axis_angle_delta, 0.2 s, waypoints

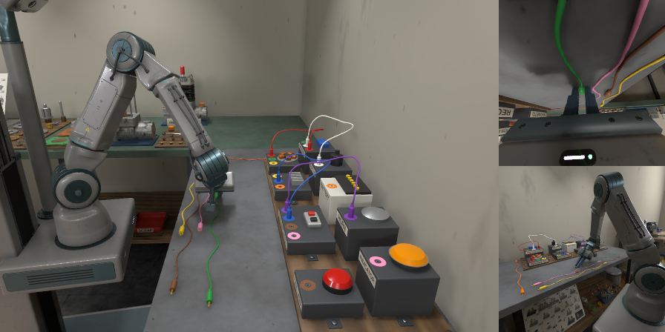R 446 29 16, 10 70 -70, -99 13 -1, 10. Camera 366 -942 495, 17 91 -37, 98 -19 0

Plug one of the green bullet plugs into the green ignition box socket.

position: 0.6 1.0 4.0; rotation: -0.74 0.04 0.67 9.6; gripper: 0.0
